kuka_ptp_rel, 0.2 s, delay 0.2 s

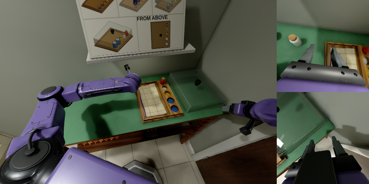R joints 154 17 -10 116 2 -3 -20, 550 -351 90, 54 0 -84, 0 -100 0, 60. L joints 67 51 107 118 -109 -114 -56, 564 223 91, 63 28 -72, 42 -91 1, 57. Torso joints 670. Base. Head 19 50. Camera 123 25 582, 61 21 -77, 33 -95 0

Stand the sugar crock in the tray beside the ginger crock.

R: PTP_REL {A1 -0.12, A2 0.04, A3 0.03, A4 -0.09, A5 -0.01, A6 0.01, A7 -0.01}
L: PTP_REL {A1 -0.67, A2 4.93, A3 0.44, A4 0.49, A5 0.57, A6 4.12, A7 -3.51}
